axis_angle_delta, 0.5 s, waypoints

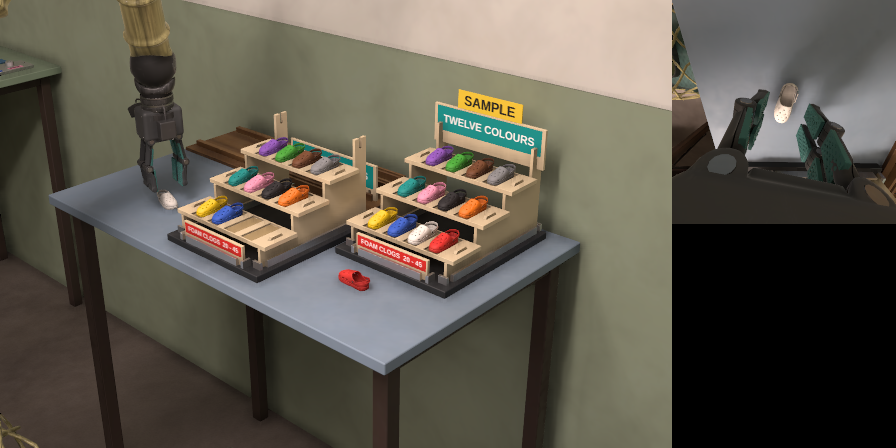R 598 -34 61, 0 0 -100, 99 -17 0, 49. Base. Camera -283 -1617 793, 58 69 -43, 76 -65 -2

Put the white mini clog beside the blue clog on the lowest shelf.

position: 0.2 0.1 -3.6; rotation: 0.22 -0.28 0.93 0.1
base: 0.0 0.0 0.0
